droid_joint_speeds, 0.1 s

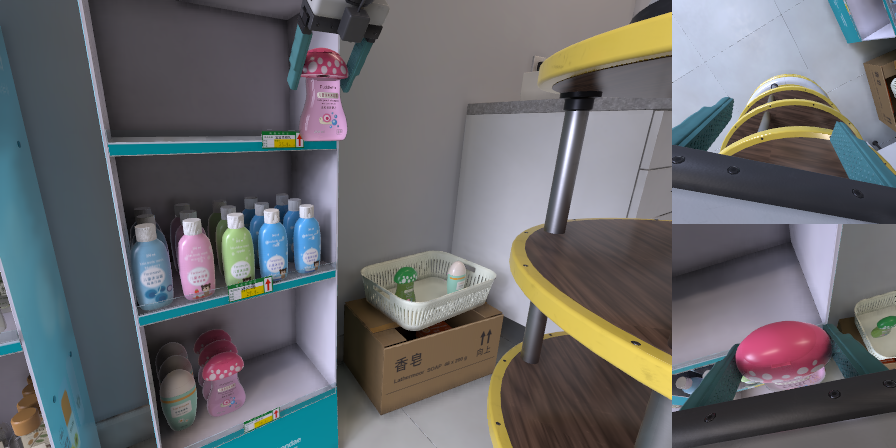R joints 17 44 39 128 76 -73 -33, 584 -184 898, 46 -54 -71, -75 -66 1, 86. L joints -20 -8 -5 134 -12 57 22, 361 119 1060, 0 0 -100, 0 -100 0, 110. Camera 412 405 824, 23 -93 -28, -97 -24 1

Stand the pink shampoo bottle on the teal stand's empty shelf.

[-0.28, 0.13, 0.02, -0.60, 0.21, 0.02, -0.47, 0.27, 0.00, 0.00, 0.00, 0.00, 0.00, 0.00, 0.00, 0.00]
